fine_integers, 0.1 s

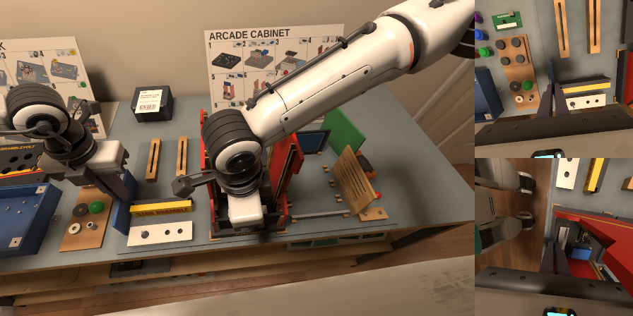R 308 -63 96, 0 -14 -99, 100 -3 0, 5. L 408 234 84, 0 0 -100, -3 -100 0, 7. Base. Head -8 54. Camera 142 -10 547, 58 -8 -81, -14 -99 0
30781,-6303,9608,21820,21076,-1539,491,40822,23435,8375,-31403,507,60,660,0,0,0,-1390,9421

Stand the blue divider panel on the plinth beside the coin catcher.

30782,-6301,9507,21821,21074,-1562,1991,40785,23453,8369,-31403,510,65,40,1,2,1,-1396,9420
